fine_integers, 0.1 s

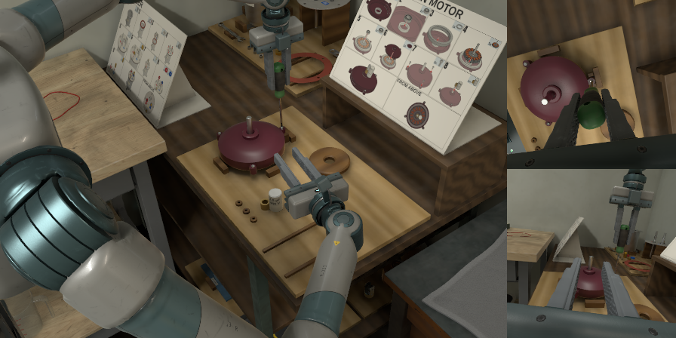R 600 62 200, 16 99 0, 99 -16 -1, 34. L 752 317 211, 1 4 -100, 99 -12 1, 33. Base. Camera 50 -782 1055, 36 66 -66, 84 -54 -8
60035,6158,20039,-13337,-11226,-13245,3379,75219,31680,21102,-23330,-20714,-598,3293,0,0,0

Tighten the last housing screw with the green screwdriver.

60031,6156,20058,-13333,-11229,-13249,3379,75178,31617,20681,-22716,-21378,-627,41,-1,-1,-3
